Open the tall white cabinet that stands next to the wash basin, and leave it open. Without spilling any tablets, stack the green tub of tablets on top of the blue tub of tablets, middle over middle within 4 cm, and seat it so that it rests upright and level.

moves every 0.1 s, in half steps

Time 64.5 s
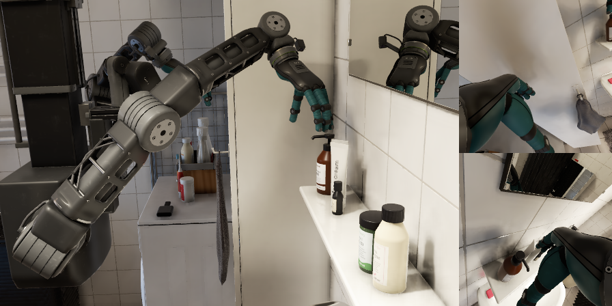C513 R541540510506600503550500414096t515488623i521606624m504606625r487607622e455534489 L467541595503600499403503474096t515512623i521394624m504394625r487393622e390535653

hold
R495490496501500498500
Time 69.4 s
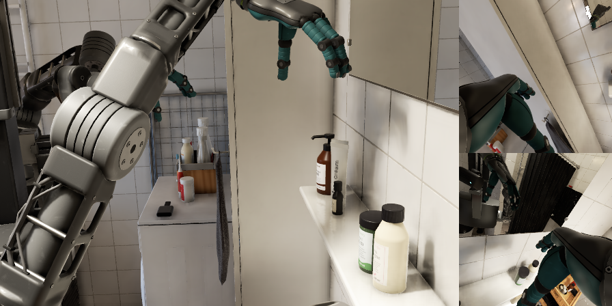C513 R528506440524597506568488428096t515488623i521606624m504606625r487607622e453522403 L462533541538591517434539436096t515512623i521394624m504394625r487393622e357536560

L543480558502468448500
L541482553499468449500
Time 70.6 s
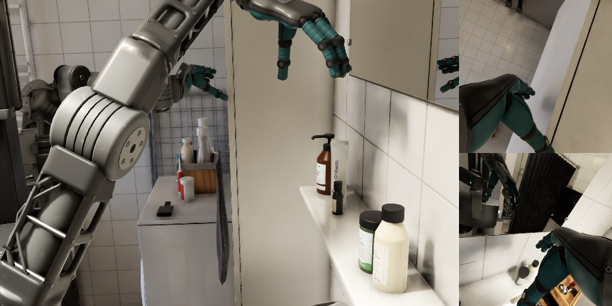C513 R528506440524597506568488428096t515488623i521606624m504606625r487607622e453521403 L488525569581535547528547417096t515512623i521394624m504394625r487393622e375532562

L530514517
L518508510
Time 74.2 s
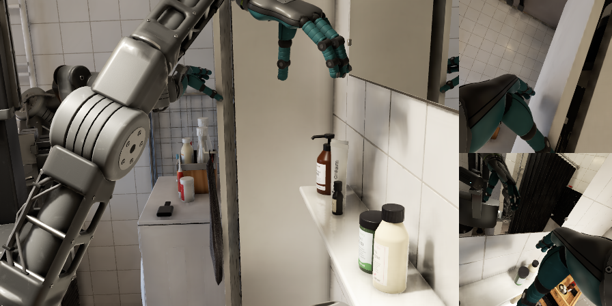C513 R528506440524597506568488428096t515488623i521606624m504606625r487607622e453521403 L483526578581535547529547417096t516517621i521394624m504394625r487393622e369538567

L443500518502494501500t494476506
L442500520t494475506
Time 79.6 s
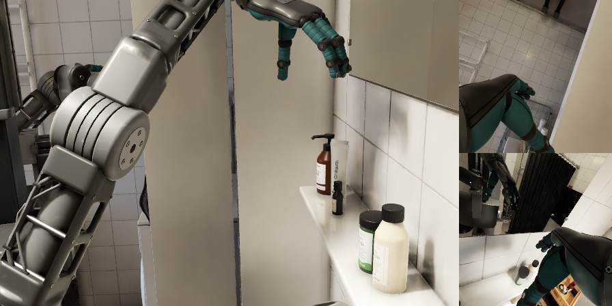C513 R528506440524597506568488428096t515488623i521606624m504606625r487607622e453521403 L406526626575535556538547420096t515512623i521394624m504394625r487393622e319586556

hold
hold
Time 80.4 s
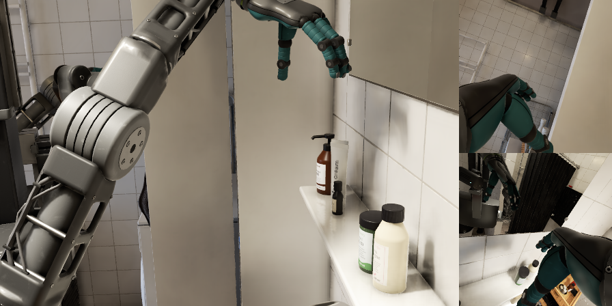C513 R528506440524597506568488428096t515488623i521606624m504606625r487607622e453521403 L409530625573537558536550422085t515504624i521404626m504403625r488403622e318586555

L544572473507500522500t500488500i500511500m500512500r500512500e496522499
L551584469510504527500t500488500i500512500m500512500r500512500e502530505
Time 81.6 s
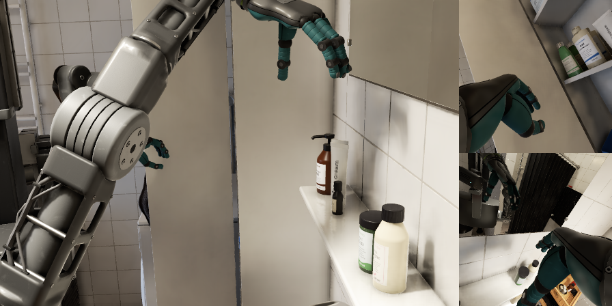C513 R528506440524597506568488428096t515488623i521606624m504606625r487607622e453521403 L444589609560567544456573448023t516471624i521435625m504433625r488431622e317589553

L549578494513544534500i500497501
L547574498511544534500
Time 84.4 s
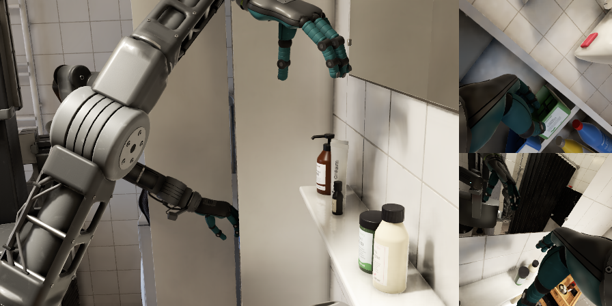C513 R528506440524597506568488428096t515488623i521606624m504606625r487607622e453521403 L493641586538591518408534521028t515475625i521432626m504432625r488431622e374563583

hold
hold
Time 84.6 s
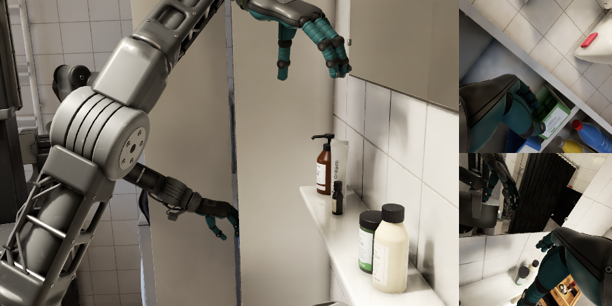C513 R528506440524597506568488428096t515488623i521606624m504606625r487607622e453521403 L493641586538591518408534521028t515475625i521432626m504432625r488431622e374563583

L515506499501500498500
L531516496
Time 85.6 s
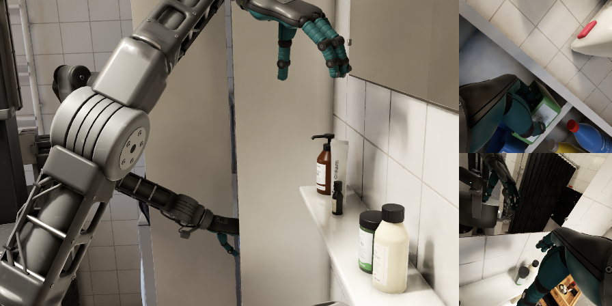C513 R528506440524597506568488428096t515488623i521606624m504606625r487607622e453521403 L501655585539590518409535521028t515475625i521432626m504432625r488431622e380581589

hold
Lt500494500i500506500m500505500r500505500
hold
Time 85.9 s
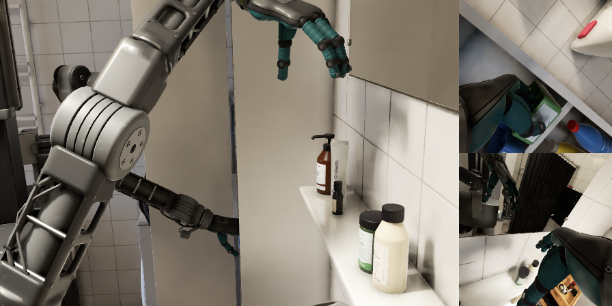C513 R528506440524597506568488428096t515488623i521606624m504606625r487607622e453521403 L501655585539590518409535521026t515474625i521433626m504433625r488432622e380581589

Lt500494500i500507500m500505500r500505500
Lt500495500i500506500m500505500r500505500
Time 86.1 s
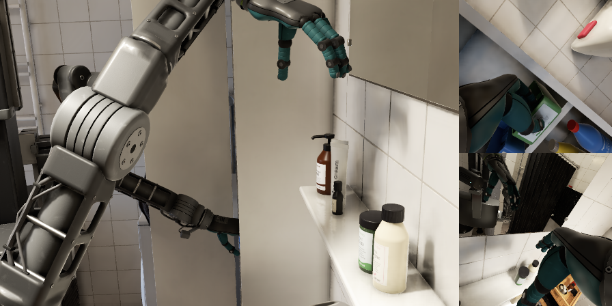C513 R528506440524597506568488428096t515488623i521606624m504606625r487607622e453521403 L501655585539590518409535521017t515469625i521438626m504437625r488436622e380581589

Lt500495500i500506500m500505500r500505500
Lt500495500i500507500m500505500r500505500
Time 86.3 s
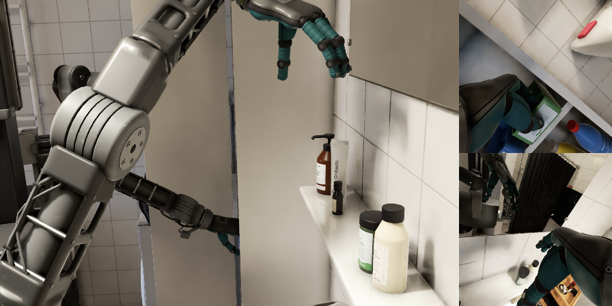C513 R528506440524597506568488428096t515488623i521606624m504606625r487607622e453521403 L501655585539590518409535521010t515466625i521442626m504440626r488439622e380581589

Lt500495500i500507500m500505500r500505500
Lt500495500i500506500m500505500r500505500
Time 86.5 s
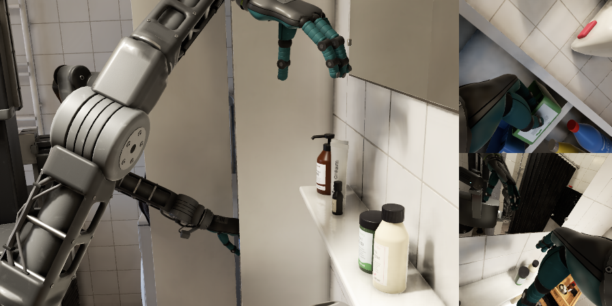C513 R528506440524597506568488428096t515488623i521606624m504606625r487607622e453521403 L501655585539590518409535521006t515464625i521445626m504443626r488441622e380581589

Lt500500499i500503499m500506500r500506500
Lt500492497i499509497m500502499r500509500
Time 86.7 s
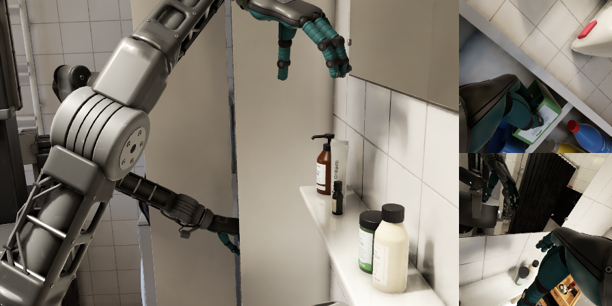C513 R528506440524597506568488428096t515488623i521606624m504606625r487607622e453521403 L502654585539590518409535521004t515465625i521446627m504447626r488446622e380581589

Lt502476491i499514494m500503497
Lt505463483i498518492m500506496
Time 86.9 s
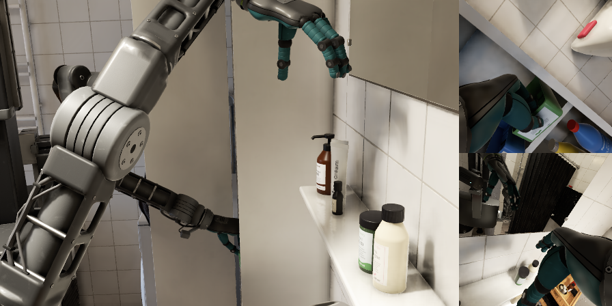C513 R528506440524597506568488428096t515488623i521606624m504606625r487607622e453521403 L501655585538591518408535521001t514465625i521451625m504449624r487450623e380580589

Lt506461480i498516492m500506496r501506497
Lt506462480i497518491m501506497r501507497
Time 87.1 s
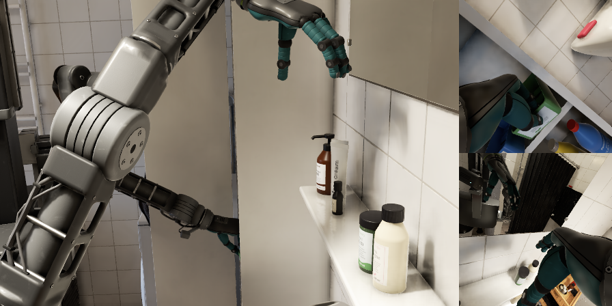C513 R528506440524597506568488428096t515488623i521606624m504606625r487607622e453521403 L501655585538591518409535521000t515462624i522450626m504449623r487450623e380580589

Lt505464482m501507497r502508496
L500494500i497521490
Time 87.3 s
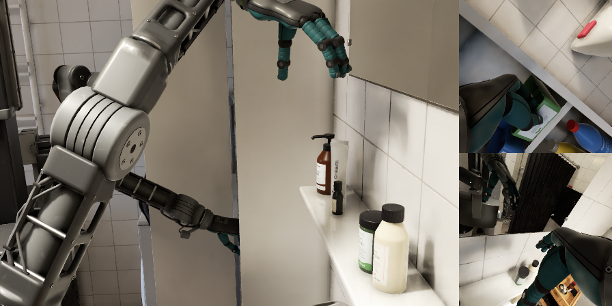C513 R528506440524597506568488428096t515488623i521606624m504606625r487607622e453521403 L501655585538591518409535521000t515461624i522449626m504449624r487451622e380580589

L499486502
L500476500
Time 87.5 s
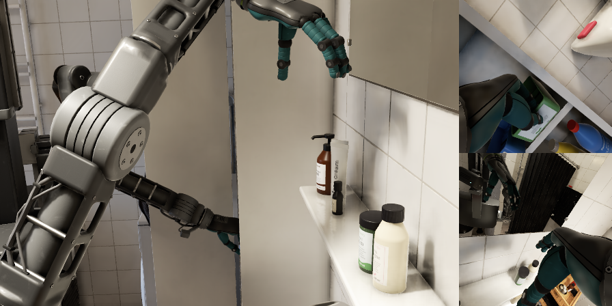C513 R528506440524597506568488428096t515488623i521606624m504606625r487607622e453521403 L501654585538591518409535521000t516461624i521448626m504450624r488452622e380579588

L500468500i498523489m501507496r501505497
L500458500
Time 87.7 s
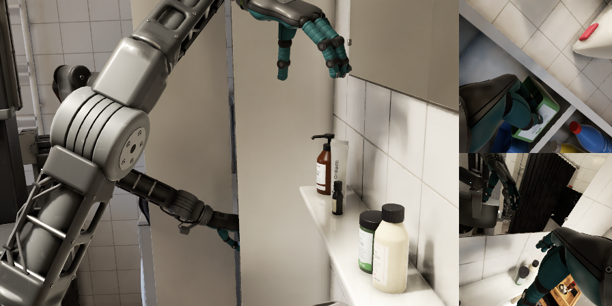C513 R528506440524597506568488428096t515488623i521606624m504606625r487607622e453521403 L501650585538591518409535521000t516461624i521448626m504450624r488452622e380576588

L500452500
L500454500
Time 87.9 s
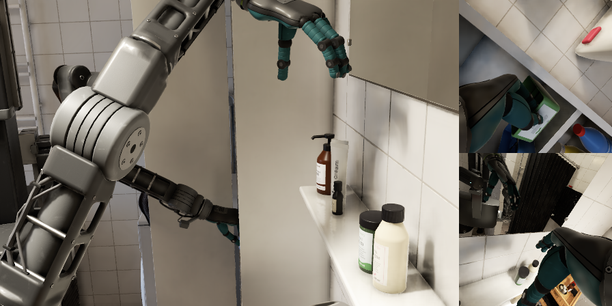C513 R528506440524597506568488428096t515488623i521606624m504606625r487607622e453521403 L501645585539590518409535521000t516461624i521448626m505450624r488452622e380571586

L499460502
L500466500
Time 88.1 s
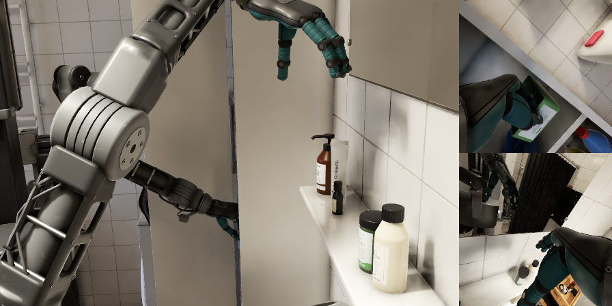C513 R528506440524597506568488428096t515488623i521606624m504606625r487607622e453521403 L501641585538591518409535521000t516461624i521448626m505450624r488452622e380566585

L502472501
L500482500
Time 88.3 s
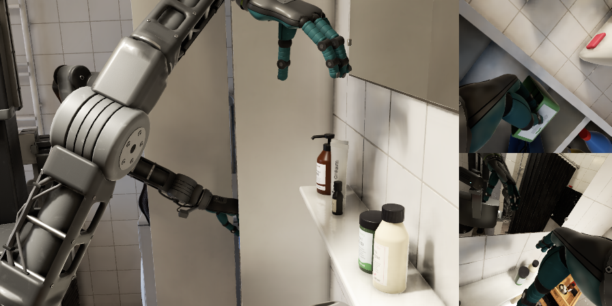C513 R528506440524597506568488428096t515488623i521606624m504606625r487607622e453521403 L501638585539591518409535521000t516461624i521448626m505450624r488452622e381562584

L500490500501500498500
hold
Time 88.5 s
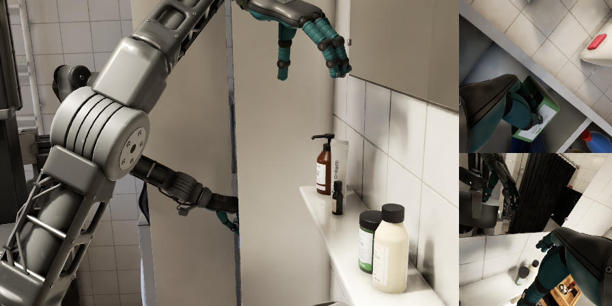C513 R528506440524597506568488428096t515488623i521606624m504606625r487607622e453521403 L501637585539590518409535521000t516461624i521448626m505450624r488452622e380561583

hold
L502498511499500502500
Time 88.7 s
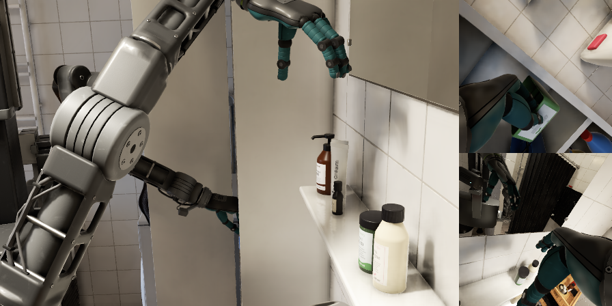C513 R528506440524597506568488428096t515488623i521606624m504606625r487607622e453521403 L501637585539590518409535521000t516461624i521448626m505450624r488452622e380562583

L501500526501500504500
L502500543501498509500
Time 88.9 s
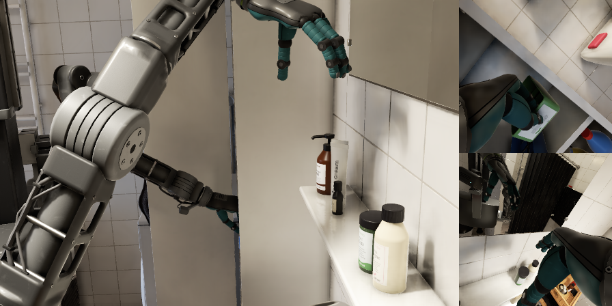C513 R528507440524597506568488428096t515488623i521606624m504606625r487607622e453521403 L501637586538591518408534521000t516461624i521449626m505450624r488452622e383558582

L500502553500498513500
L501500564499498515500
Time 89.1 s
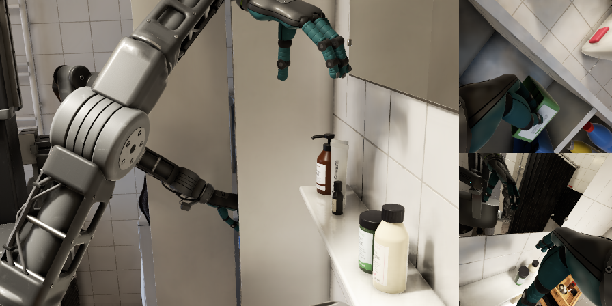C513 R528507440524597506568488428096t515488623i521606624m504606625r487607622e453521403 L501637593533593518406529520000t516461624i521449626m505450624r488452622e389550578

L501500568501498515500
L502500566502498513500
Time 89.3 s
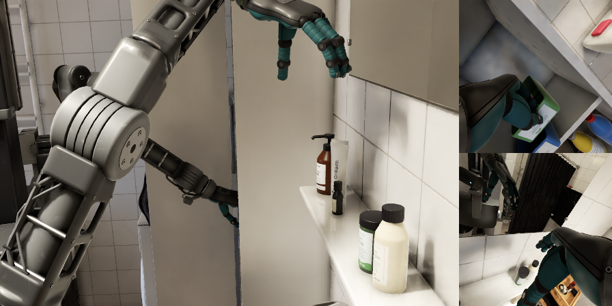C513 R528506440524597506568488428096t515488623i521606624m504606625r487607622e453521403 L501638601527594519405524519000t516461624i521449626m505450624r488452622e399544572

L503500558502498511500
L499504551502498507500i498522490m500508496r501504498e534506493
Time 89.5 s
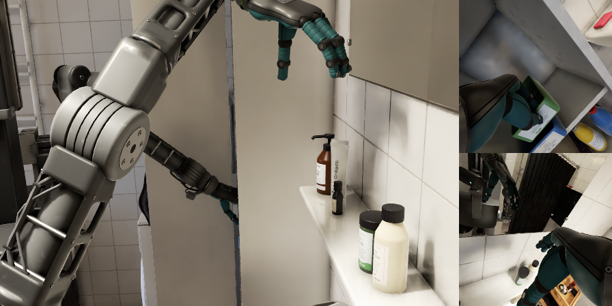C513 R528506440524597506568488428096t515488623i521606624m504606625r487607622e453521403 L501638606524595519404520519000t516461624i521448626m505450624r488452622e406542569

L498508542501498504500e514516507
L497510533
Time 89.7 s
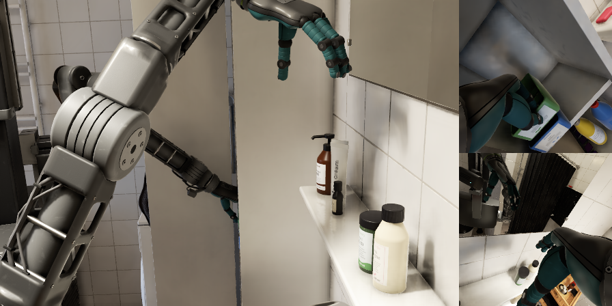C513 R528507440524597506568488428096t515488623i521606624m504606625r487607622e453522403 L501639612521596519403517518000t516462624i521449626m506450624r488452622e408544569

L501506522
L502504511
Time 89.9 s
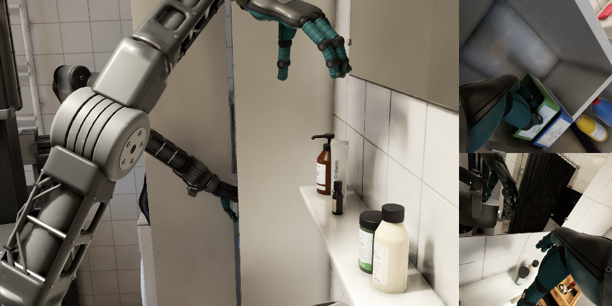C513 R528506440524597506568488428096t515488623i521606624m504606625r487607622e453522403 L501640614521596519403517518000t516462625i521449626m506450624r488452622e409545570

hold
L499500502501500498500
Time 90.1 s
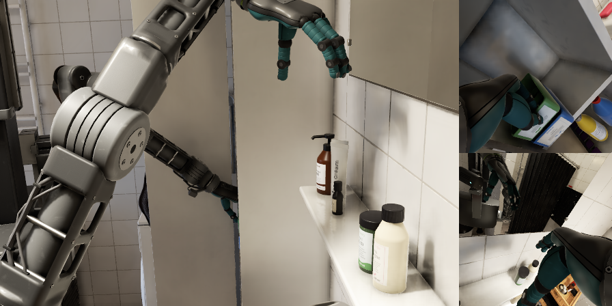C513 R528507440524597506568488428096t515488623i521606624m504606625r487607622e453522403 L501640615521596520403517518000t516462625i521449626m506450624r488452622e409546570

hold
L500498500
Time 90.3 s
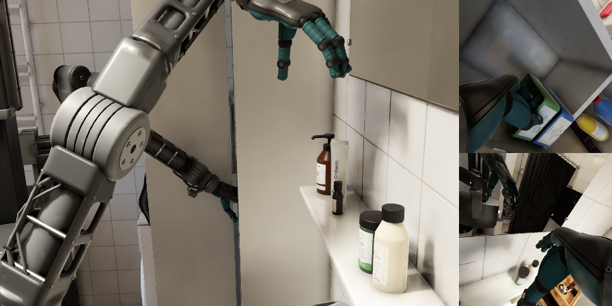C513 R528506440524597506568488428096t515488623i521606624m504606625r487607622e453522403 L501640615521596520403518518000t516462625i521449626m506450624r488452622e408546571

hold
Li498520491m499508495
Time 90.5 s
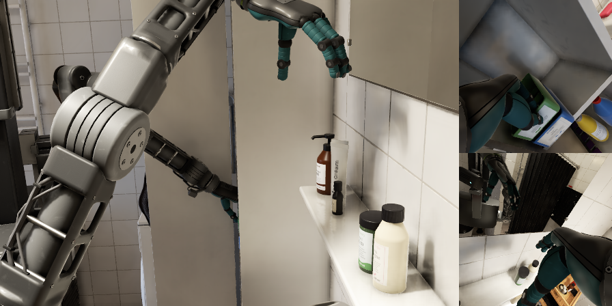C513 R528506440524597506568488428096t515488623i521606624m504606625r487607622e453522403 L501640615521596520403518518000t516462625i521449626m505450624r488452622e408546571

hold
L502498501
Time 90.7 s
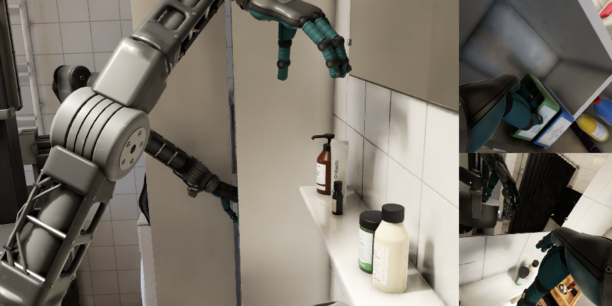C513 R528506440524597506568488428096t515488623i521606624m504606625r487607622e453522403 L501640615521596520403518518000t516462625i521449626m504451623r488452622e408546571

hold
Lm501506496
hold
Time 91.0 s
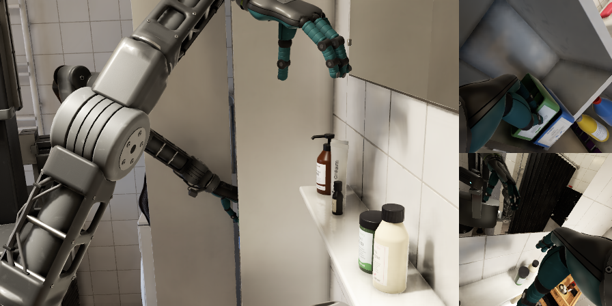C513 R528506440524597506568488428096t515488623i521606624m504606625r487607622e453522403 L501640615521596520403518518000t515462624i521449626m503450623r488452622e409546571

hold
L497504501500498506500
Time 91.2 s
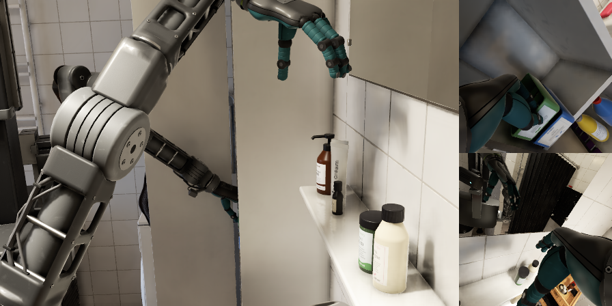C513 R528507440524597506568488428096t515488623i521606624m504606625r487607622e453522403 L501640615521596520403517518000t515462624i521449626m503450623r488452622e409546571

L496508501498494512500
L498508499e519496490
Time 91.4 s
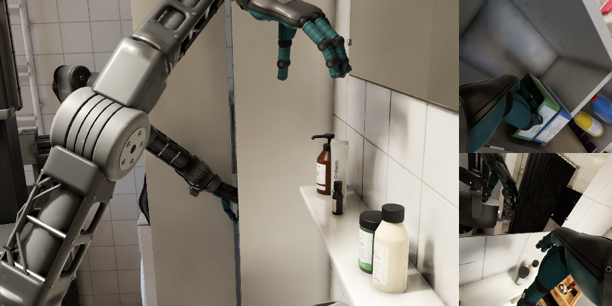C513 R528506440524597506568488428096t515488623i521606624m504606625r487607622e453522403 L500641615516597519402513516000t515462624i521449626m503450623r488452622e412545568

L498508499501498503500e498504506
L497506501e493506508
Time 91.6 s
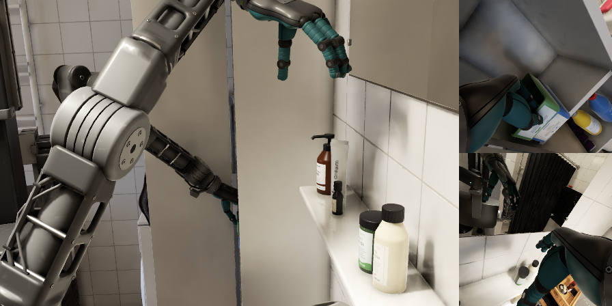C513 R528507440524597506568488428096t515488623i521606624m504606625r487607622e453521403 L500642615515597520402512515000t515462624i521449626m503450623r488452622e412545569

L500504500500500500500e496504505
Le499504504
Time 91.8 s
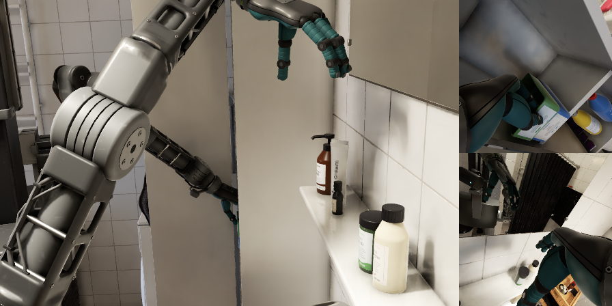C513 R528506440524597506568488428096t515488623i521606624m504606625r487607622e453521403 L500642615515597520402512515000t515462624i521449626m503450623r488452622e412545569

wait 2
L500500500
hold
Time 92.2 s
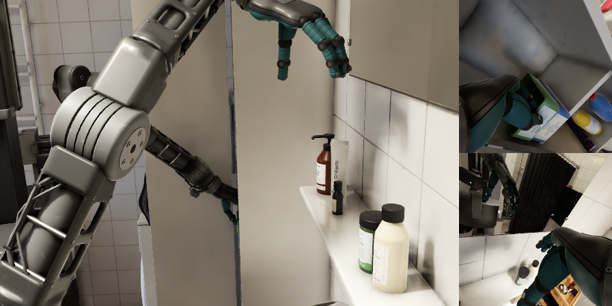C513 R528506440524597506568488428096t515488623i521606624m504606625r487607622e453521403 L500642615515597520402512515000t515462624i521449626m503450623r488452622e412545569

hold
hold
L500498500
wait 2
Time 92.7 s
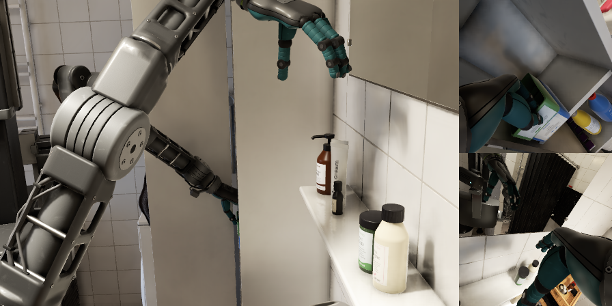C513 R528506440524597506568488428096t515488623i521606624m504606625r487607622e453521403 L500642615515597520402512515000t515462624i521449626m503450623r488452622e412545569

hold
L500500500t503474488i499514494m501505497r500502499
Lt501492498i500504499m500502500r500501500
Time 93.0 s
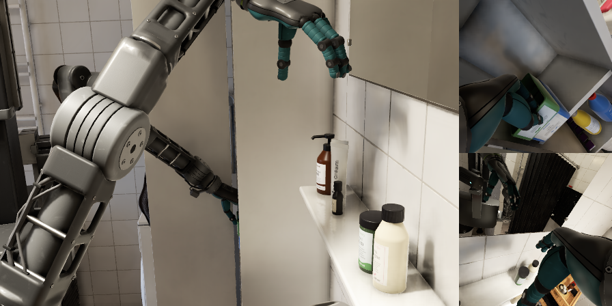C513 R528506440524597506568488428096t515488623i521606624m504606625r487607622e453521403 L500642615515597520402512516000t515462624i521449626m503450623r488452622e412545569

Lt500501500i499499500m500499500r500499500
Lt499503500i498497500m500497500r500496500
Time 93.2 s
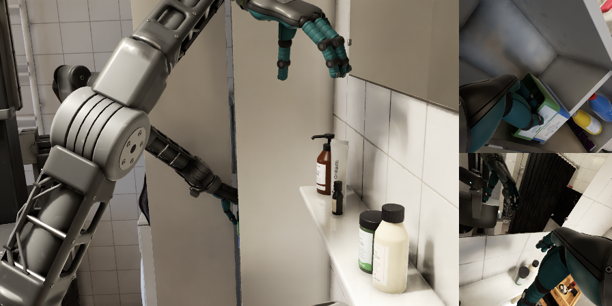C513 R528506440524597506568488428096t515488623i521606624m504606625r487607622e453521403 L500642615515597520402512515000t516463625i522448626m503450624r488451622e412545569

Lt499505500i499493501m500494500r500494500
Lt499512499i499483499m500485501r500483500
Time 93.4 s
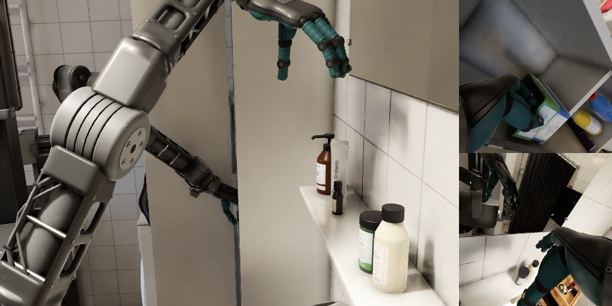C513 R528506440524597506568488428096t515488623i521606624m504606625r487607622e453521403 L500642615515597520402512515005t516466625i521445626m503447623r488448622e412545569

Lt499509499i499486499m500488501
Lt500504500i500493499
